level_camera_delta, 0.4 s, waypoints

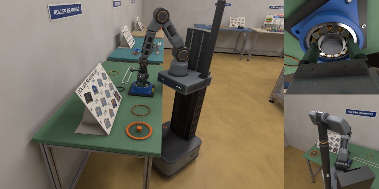R 29 621 1290, 0 100 0, 38 0 92, 81. Base. Camera 677, 2 49 87, 100 -5 0

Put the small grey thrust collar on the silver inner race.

R500511500500492499501 B500500500
